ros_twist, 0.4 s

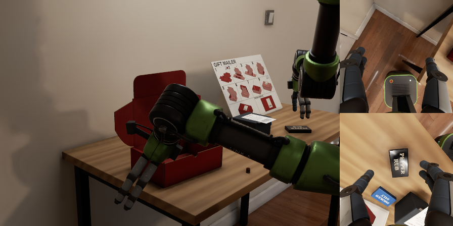R 67 -788 83, -11 0 -99, -24 97 3, 100, tips 0 -59 145, 12 58 147, -12 58 146. L 500 88 122, 46 -5 -89, -10 -99 0, 126, tips 0 76 146, 12 -74 147, -12 -74 147. Base. Camera 273 820 501, 20 -94 -27, -98 -21 1

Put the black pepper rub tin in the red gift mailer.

right_twist: {linear: {x: 0.005, y: 0.030, z: -0.113}, angular: {x: -0.01, y: -0.03, z: 0.00}}
right_gripper: {position: 0.088}
right_thumb: {thumb_x: 0.000, thumb_y: 0.017, thumb_z: 0.000}
right_index: {index_x: 0.000, index_y: -0.013, index_z: 0.000}
right_middle: {middle_x: 0.000, middle_y: -0.021, middle_z: 0.000}
left_twist: {linear: {x: 0.000, y: 0.000, z: 0.000}, angular: {x: 0.00, y: 0.00, z: 0.00}}
left_gripper: {position: 0.126}
left_thumb: {thumb_x: 0.000, thumb_y: 0.000, thumb_z: 0.000}
left_index: {index_x: 0.000, index_y: 0.000, index_z: 0.000}
left_middle: {middle_x: 0.000, middle_y: 0.000, middle_z: 0.000}
cmd_vel: {linear: {x: 0.000, y: 0.000}, angular: {z: 0.000}}
